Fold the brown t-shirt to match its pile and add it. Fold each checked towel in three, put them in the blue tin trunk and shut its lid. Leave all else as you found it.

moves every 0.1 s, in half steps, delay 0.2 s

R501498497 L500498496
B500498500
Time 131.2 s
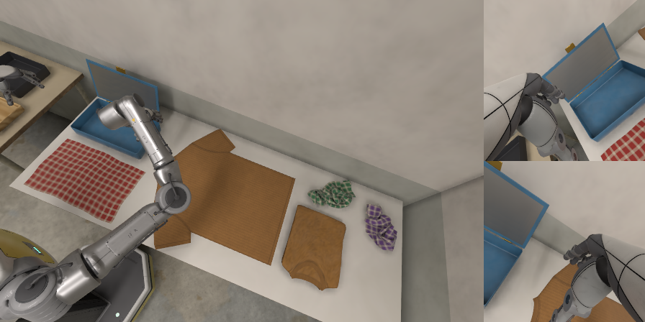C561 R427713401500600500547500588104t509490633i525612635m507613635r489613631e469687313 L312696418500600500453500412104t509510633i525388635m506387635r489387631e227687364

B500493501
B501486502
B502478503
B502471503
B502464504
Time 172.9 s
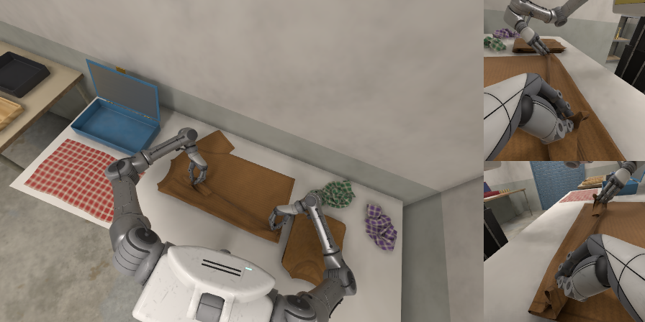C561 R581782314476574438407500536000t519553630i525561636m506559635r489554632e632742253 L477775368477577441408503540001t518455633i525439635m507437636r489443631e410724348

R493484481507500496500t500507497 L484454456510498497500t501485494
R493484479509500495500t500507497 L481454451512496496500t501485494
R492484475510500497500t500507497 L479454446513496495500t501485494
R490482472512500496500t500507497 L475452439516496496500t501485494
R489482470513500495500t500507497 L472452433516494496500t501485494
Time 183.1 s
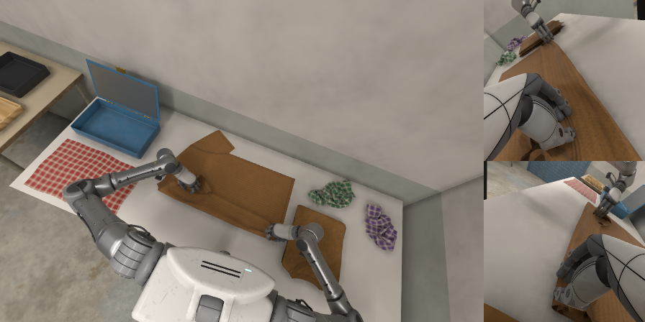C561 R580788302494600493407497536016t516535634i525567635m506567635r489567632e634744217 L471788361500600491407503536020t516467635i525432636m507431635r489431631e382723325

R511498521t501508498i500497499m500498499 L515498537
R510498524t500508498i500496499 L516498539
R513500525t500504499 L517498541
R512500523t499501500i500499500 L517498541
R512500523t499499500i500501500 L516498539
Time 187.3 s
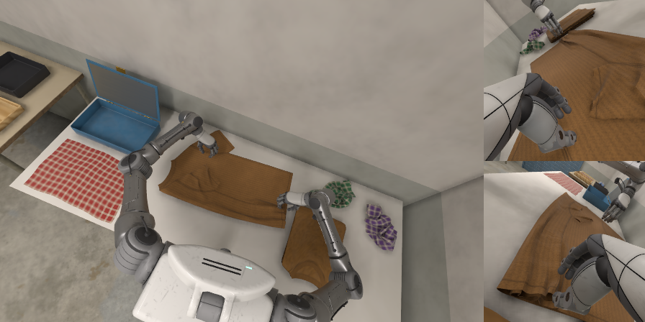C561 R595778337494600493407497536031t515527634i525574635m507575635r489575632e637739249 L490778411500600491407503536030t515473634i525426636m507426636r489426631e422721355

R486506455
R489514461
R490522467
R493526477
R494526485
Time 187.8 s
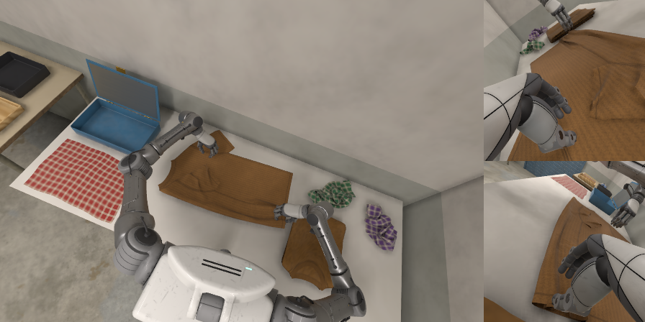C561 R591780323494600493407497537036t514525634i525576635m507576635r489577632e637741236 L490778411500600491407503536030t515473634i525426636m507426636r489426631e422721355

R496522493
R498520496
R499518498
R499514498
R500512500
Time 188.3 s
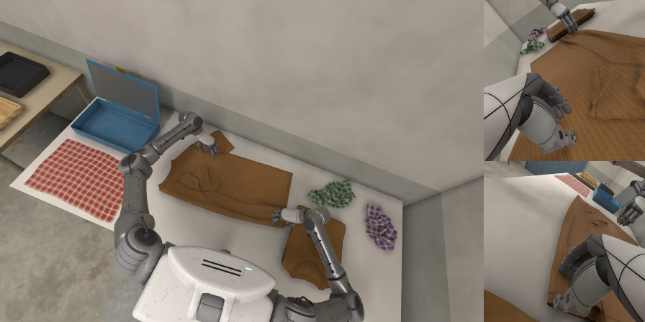C561 R590787320494600493407497536036t514525634i525576635m507576635r489577632e635744232 L490778411500600491407503536030t515473634i525426636m507426636r489426631e422721355

R500508500
hold
hold
Rt500502500m500499500r500498500
Rt500503500m500500501r500497500
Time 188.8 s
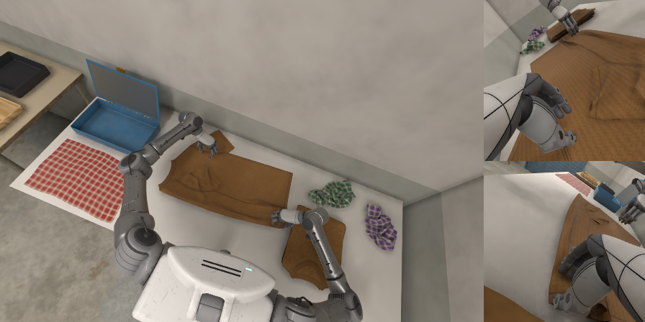C561 R590789320494600493407497536036t514525634i525576635m507576635r489577632e635745232 L490778411500600491407503536030t515473634i525426636m507426636r489426631e422721355

Rt501509499i500497500m500498500r500495500
Rt501515497i499493499m500496499
Rt501516496i499491498m500495499r500496500
Rt501512496i499492498m500495499r500497500
R501500497t500507498i500495499m500496499r500497500
Rt499504500i500497500m500497500r500497500
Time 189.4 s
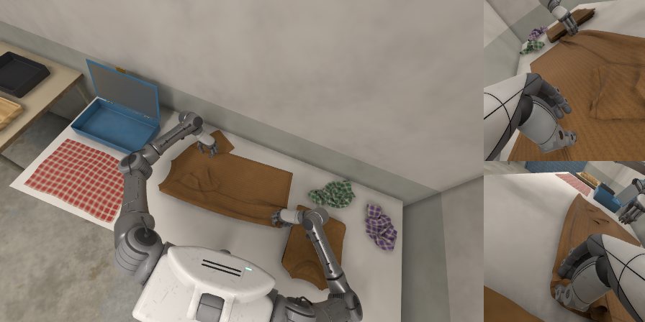C561 R590790320494600493407497536014t517540631i524569634m507572634r489571632e635745232 L490778411500600491407503536030t515473634i525426636m507426636r489426631e422721355

Rt499503500i500498500m500497500
Rt499503500i500497500m500496500r500497500
Rt499503499i500497500m500496500r500496499
Rt499503499i500497500m499496500
Rt499504499i500497499m499496499r500496500
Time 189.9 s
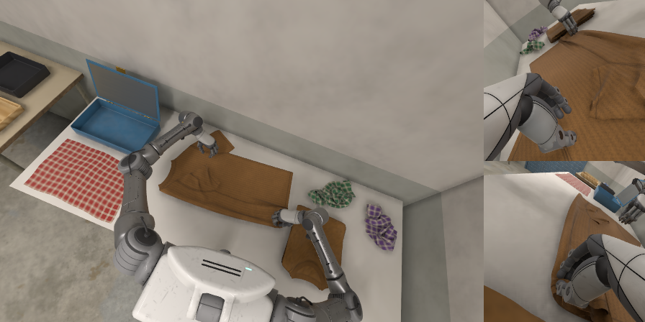C561 R590790320494600493407497536004t518546630i524564633m507568634r489568632e635745232 L490778411500600491407503536030t515473634i525426636m507426636r489426631e422721355

Rt499504499i500497499
Rt499504499i500497499m500497499
Rt499504499i500496499r500498500
Rt499504499m500498500
Rt499504499m500498500
Rt499505499i499495499m500497500r500498500
Rt499505499
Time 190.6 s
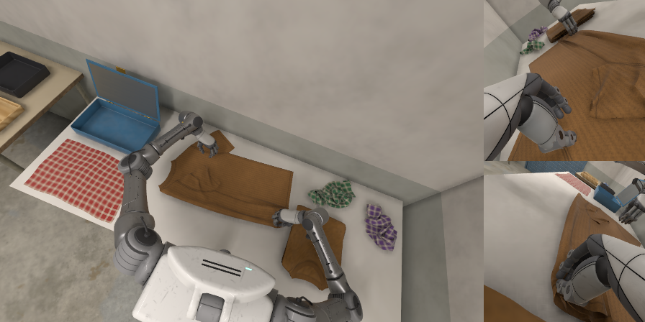C561 R590790320494600493407497536000t518548631i525562634m506563634r489562632e635745232 L490778411500600491407503536030t515473634i525426636m507426636r489426631e422721355

Rt499505498
Rt500506497i499494498m500496499r500497499
Rt500506497i499493498
Rt500507497
Rt500507497r500499500
Rt500507497
R500498496t500507497
R497494490t500508497
R495490487t500508497
R492490484t500508497
R491492482t500508498
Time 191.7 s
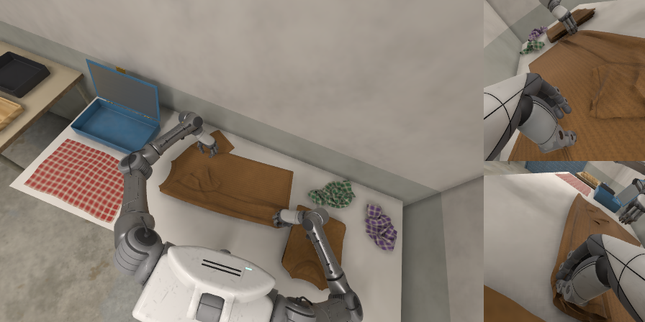C561 R589789319494600493407497536000t518547631i524561634m506561634r489559631e635744231 L490778411500600491407503536030t515473634i525426636m507426636r489426631e422721355

R490496480t500508498
R489496479t500508498m500498500r500499500
R488498477t500508497i499492498m500497500
R487500475t500508497
R488500472t500509496i499491497m500497499r500498500
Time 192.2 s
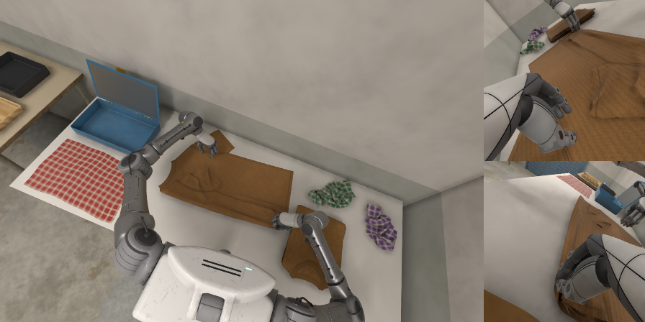C561 R587788315494600493407497536000t518548632i524562635m506560634r489559631e635744228 L490778411500600491407503536030t515473634i525426636m507426636r489426631e422721355

R487498471t500510496i499491497m500497499
R485500472t500510496
R483500471t500510496
R483500466t500510496m500497499
R483500464t500510496
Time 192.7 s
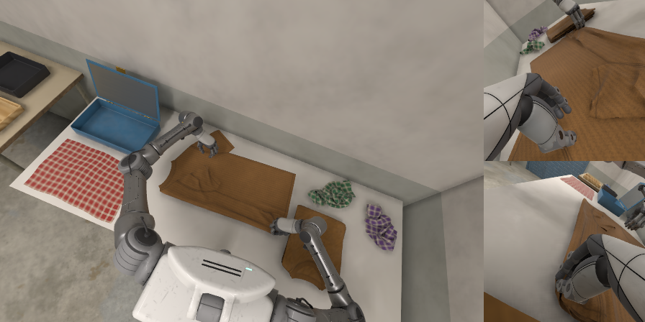C561 R584788308494600493407497536000t518547632i524561635m506559634r489557631e635744222 L490778411500600491407503536030t515473634i525426636m507426636r489426631e422721355

R482500462t500510496e492506471
R483500468t500510496
Rt500510496r500499500
R497500495t500510496
Rt500510496
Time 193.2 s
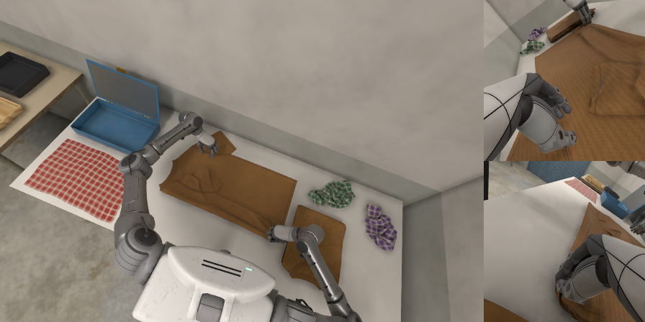C561 R580788300494600493407497537000t518547632i524561635m506559635r489556631e634745214 L490778411500600491407503536030t515473634i525426636m507426636r489426631e422721355

Rt500510496
Rt500510496
R501500497t500510496
R504504498t500510496
R504506498t500508497i499492497r500501500
Rt499501500i500496499m500500499r500504500
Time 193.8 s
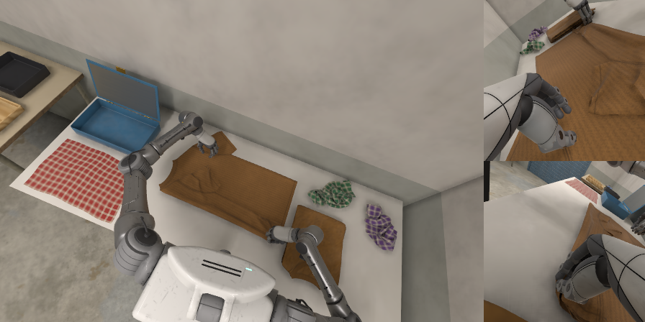C561 R579788299494600493407497536000t518547632i524561635m506559635r489556631e634745214 L490778411500600491407503536030t515473634i525426636m507426636r489426631e422721355

Rt498493502i500501500m500503501r500507500
Rt498491502i500502500m500504501r500507500
Rt498490502i500503500m500504501
Rt499496501i500501501m500501501r500501500
Rt499497500i500503500m500504500r500503500
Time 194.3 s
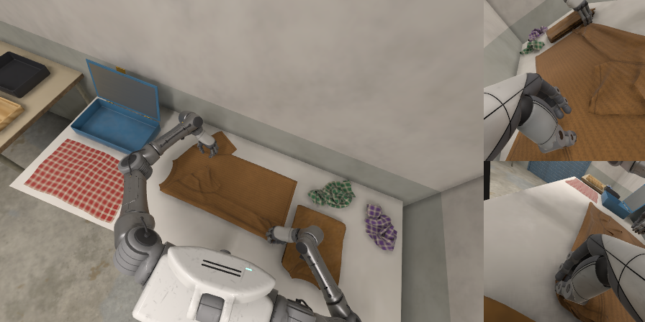C561 R580789299494600493407497536003t517542634i525561635m506561635r489562631e633745213 L490778411500600491407503536030t515473634i525426636m507426636r489426631e422721355

R501498497m500504500
hold
hold
Rt500497500i500502500m500502500r500503500
R500500500t500499500i500501500m500501500r500501500
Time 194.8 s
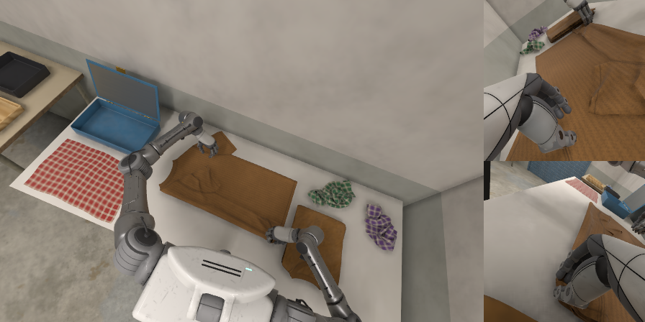C561 R580789299494600493407497536013t516536634i525565635m506566635r489565631e634745213 L490778411500600491407503536030t515473634i525426636m507426636r489426631e422721355

Rt499496500i500504500m500503500r500504500
hold
hold
hold
Rt500497500i500503500m500503500r500503500
hold
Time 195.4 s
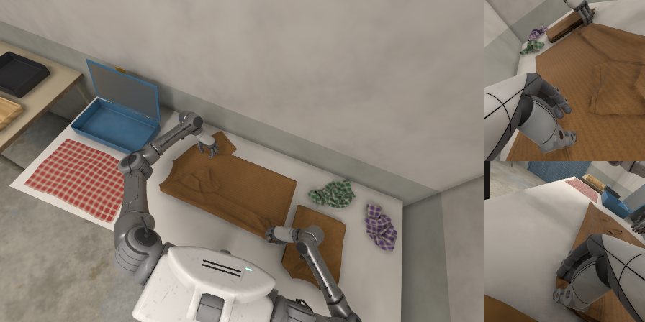C561 R580789299494600493407497536022t515532634i525569635m506569635r489570631e634745213 L490778411500600491407503536030t515473634i525426636m507426636r489426631e422721355

R501498497
hold
Rt500498500i500502501m500503501r500502500
hold
Ri500501500m500502500
Rt500501500m500500499r500499500
Rt500497500i500503500m500503500r500503500
Ri500503500
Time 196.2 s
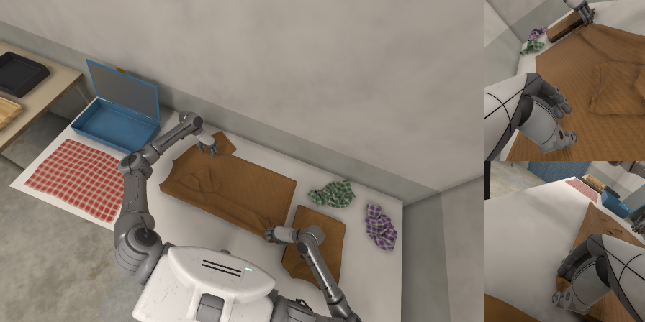C561 R580789299494600493407497536030t515528634i525574635m506573635r489574631e634745213 L490778411500600491407503536030t515473634i525426636m507426636r489426631e422721355

hold
Rt500499500i500499500m500501500r500500501
Rt500498500i500502500m500503500r500502500
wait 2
Rm500500501
R499492498t500498500i500502500m500501500r500502500
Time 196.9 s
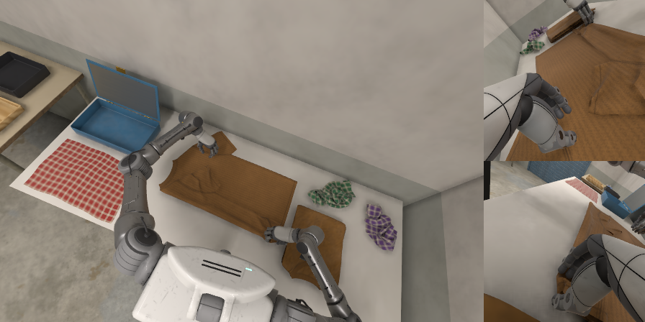C561 R580789299494600493407497536038t514524634i525578636m506578635r489578631e634745213 L490778411500600491407503536030t515473634i525426636m507426636r489426631e422721355

R500480500t500499500i500501500m500501500r500501500
R503468505t500498500i500502500m500502500r500502500
R502462508
R505464513
R506470517
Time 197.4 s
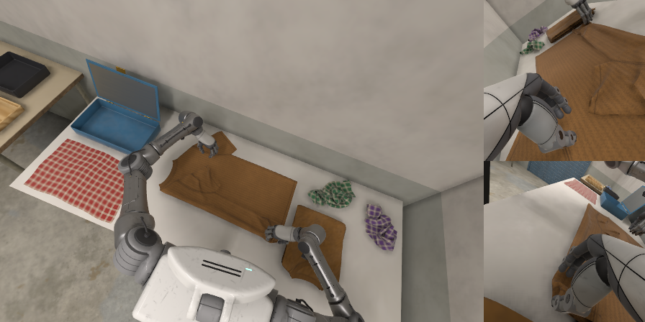C561 R581785300494600493407497536042t514522634i525580636m506580635r489580631e635743214 L490778411500600491407503536030t515473634i525426636m507426636r489426631e422721355

R508474525503500501500
R510476533504500500500
R515476542505500497500
R517478550507500496500i500499500
R520480560507500496500e500502552
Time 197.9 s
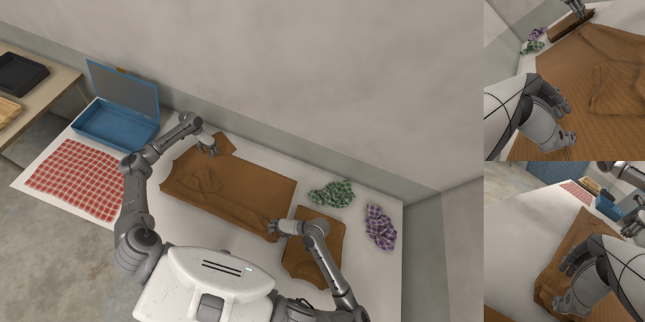C561 R583777307494600495407496536043t514521634i525581636m506580636r489581631e638741220 L490778411500600491407503536030t515473634i525426636m507426636r489426631e422721355

R521480568508500498500
R525482575510500497500
R527484578511500494500t500501500r500499500
R528486585513500495500
R529488591513500495500
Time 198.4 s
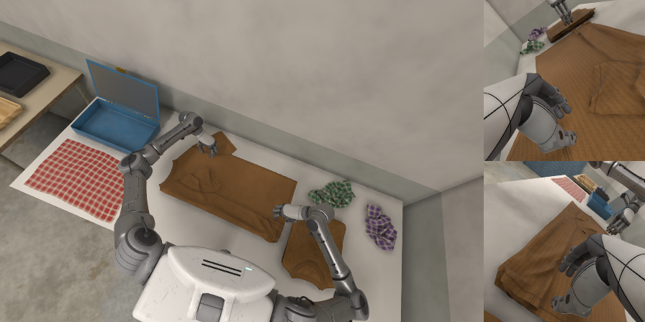C561 R589773325497600502407496536043t514521634i525580636m506580636r489581631e638740234 L490778411500600491407503536030t515473634i525426636m507426636r489426631e422721355

R521492566509500495500
R508496529505500497500
hold
hold
R500498496
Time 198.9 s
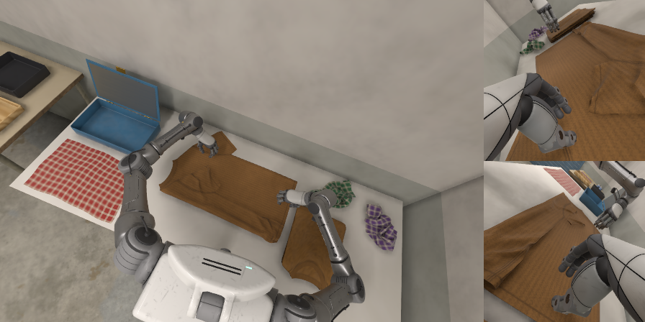C561 R594771342500600509407496535042t514522634i525580636m506580636r489580631e637738248 L490779411500600491407503536030t515473634i525426636m507426636r489426631e422721355

hold
B502500500
B510503500
B522506501
B532509501
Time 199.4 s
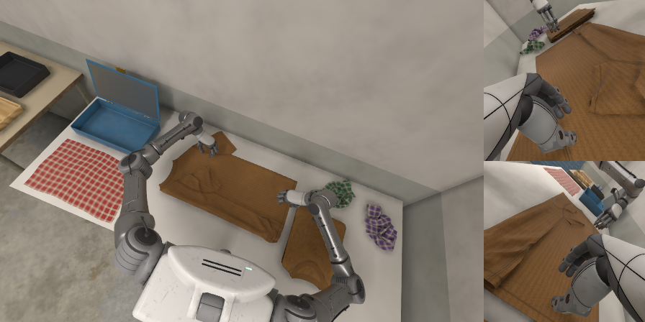C561 R595771342500600509407496535042t514522634i525580636m506580636r489580631e637738247 L490778412500600491407503536030t515473634i525426636m507426636r489426631e422721355

B535510501
B531509501
B521506501
hold
hold
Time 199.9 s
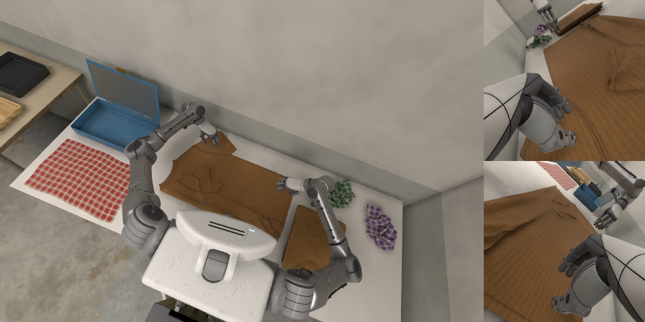C561 R596772360500600509406497535042t514522634i525580636m506580636r489580631e639738264 L492780429500600490407503535030t515473634i525426636m507426636r489426631e424721370

hold
L502500499
hold
hold
hold
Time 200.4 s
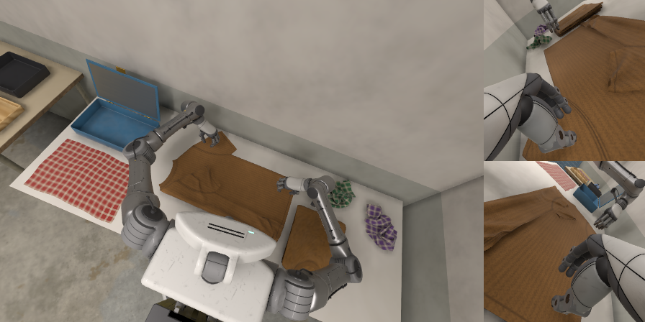C561 R596771359500600509406496535042t514522634i525580636m506580636r489580631e639738265 L491778428500600491407503535030t515473634i525426636m507426636r489426631e423721372

hold
hold
hold
R522504525496500502500t500499500 L521496518509500495500
R544510549495500503500i500501500r500501500 L541492535518500491500i500499500r500499500
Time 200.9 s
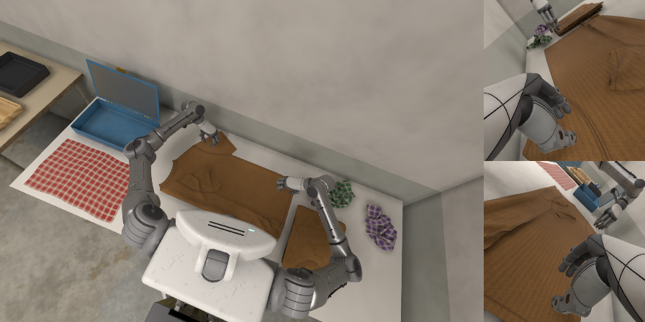C561 R596771359500600509406496535042t514522634i525580636m506580636r489580631e639738265 L491778429500600491407503535030t515473634i525426636m507426636r489426631e423721372

R551514559494502501500 L549490542520500490500t499504500i500496500m500496500r500496500
R546518555494502501500 L545494540518500491500t500501500i500499500m500499500r500499500
R538520548 L537494537516500492500t499503500i500497500m500497500r500497500
R530522541498500501500 L532498535515500494500t499505500i500495500m500495500r500495500
R525526535497500499500 L526508534513500495500t499507500i500493500m500493500r500494500
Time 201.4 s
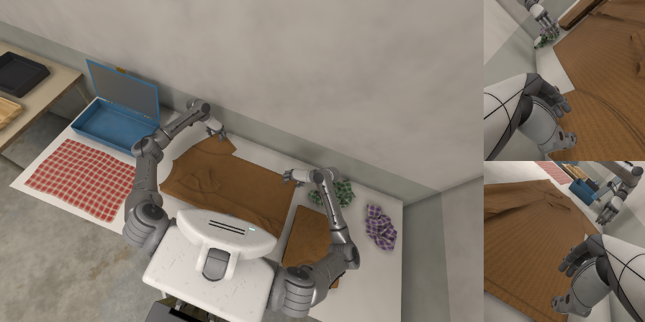C561 R606775372497600504407496536043t514521634i525581636m506580636r489581631e638735276 L502777439507600504407505536034t514474634i525424636m507424636r489423631e430721374

R519532533497500499500 L525520530510500497500m500495500
R517538529 L521536527507500496500i500498500r500498500
R512538523500500500500 L516544526505500497500
R506524512 L507530514504500500500
hold
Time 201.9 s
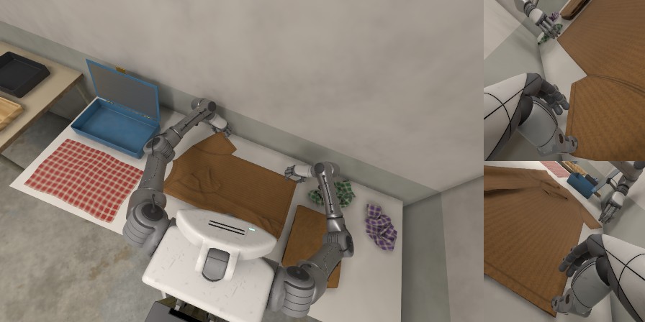C561 R612784381497600501407496536043t514521634i525581636m506580636r489581631e633734287 L509783449511599513407506537048t513481634i525417636m507417636r489417631e442721377

hold
hold
hold
hold
R499502498 L501502497
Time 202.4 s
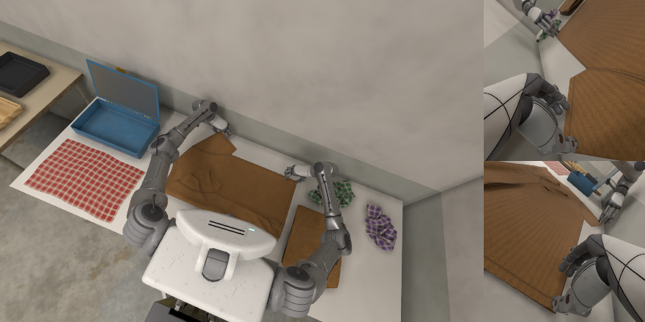C561 R613786382497600502407496536043t514521634i525581636m506580636r489581631e632734289 L509786450511598514407505537048t513481634i525417636m507417636r489417631e447721377

R500506496 L500506496499500498500
R500508496 L500506496
R499510498 L498506496
R499510498 L500508496499500498500
R498508496 L499508494497500499500
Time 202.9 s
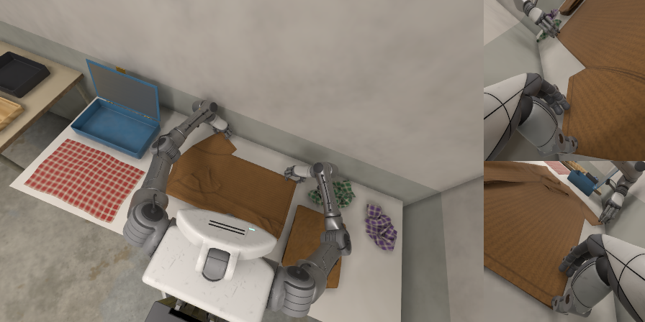C561 R613788382497600502407496536043t514521634i525581636m506580636r489581631e632735289 L510788450512598514407506537048t513481634i525417636m507417636r489417631e448722377

R498508496 L499508494
R498508496 L498506496
L498504496
hold
hold
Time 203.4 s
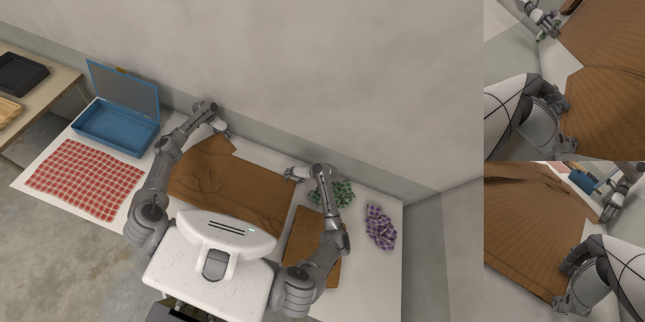C561 R613790382497600502407496536043t514521634i525581636m506580636r489581631e631736289 L510789450512598513407507537048t513481634i525417636m507417636r489417631e450721377

Ri500499500m500499500 Lt500498500i500501500m500501500
Rt500502500i500498500r500496500 L500504496t500496500i500502500r500504500
R496504497t500508499i500495499m500497499r500493500 Lt501491499i500505499m500503499r500506500
R495504498t501514498i499492499m500496499 L502504495t501485498i499508499m500504499r500506500
R493504499t501518496i499491498m500495498r500496500 Lt501481496i499510498m500505499r500504500
Rt501515497i499493499m500495499r500497500 Lt501485496i499508498m500505499r500503500
